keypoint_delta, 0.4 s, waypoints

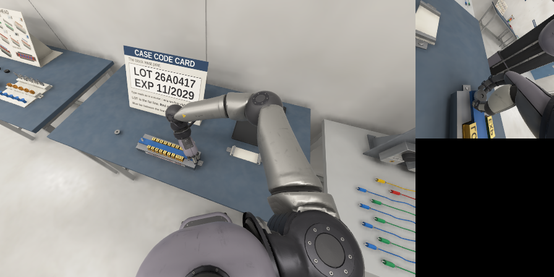R -58 587 266, 1 100 1, 43 0 -90, 21, tips 12 21 104, 20 55 105, 5 55 105, -8 36 47. Base. Head -10 59. Camera 645, 0 86 52, 100 0 0

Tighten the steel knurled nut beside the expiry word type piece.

R501500501531500485470500513t501512497i499496499m500495498r500500500 B500500500
